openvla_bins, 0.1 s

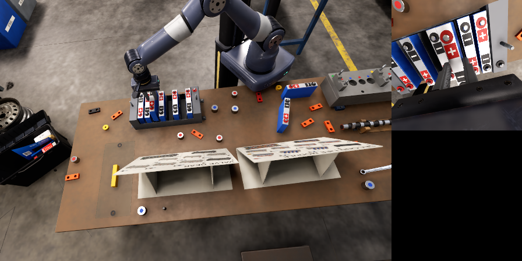R -207 -155 933, 6 44 90, -99 10 2, 26. Base. Camera 1756, -7 -44 -90

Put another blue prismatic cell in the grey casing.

129 132 135 128 128 128 3 128 128 128
